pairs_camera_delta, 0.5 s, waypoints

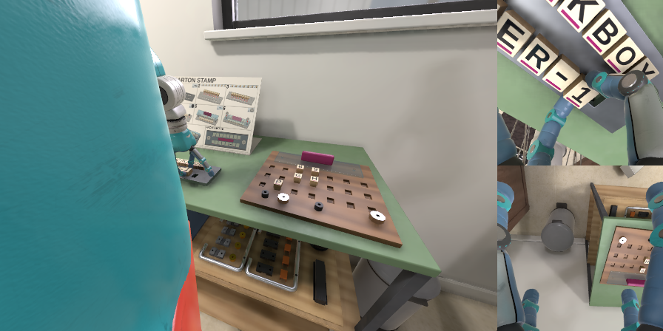R 377 -105 -57, 0 87 50, -50 -43 75, 126, tips 0 -73 123, 72 0 123, 0 72 123, -72 0 123. L -185 12 496, 2 84 54, 32 -52 79, 18, tips 0 15 123, 97 0 107, 0 -16 123, -83 0 118. Base. Head 60 30. Camera 291, 0 -87 -50

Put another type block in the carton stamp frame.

R: position x=+1 y=+1 z=-1 rotation rx=+0.0 ry=+0.1 rz=-0.2 | L: position x=+0 y=+3 z=+1 grip=-15 thumb thumb_x=+0 thumb_y=-12 thumb_z=-7 index index_x=+1 index_y=+0 index_z=-1 middle middle_x=+0 middle_y=+19 middle_z=-11 ring ring_x=+0 ring_y=+0 ring_z=+0 | base forward=+0 left=+0 turn_left=+0.0 | head pan=-0.3 tilt=+0.0
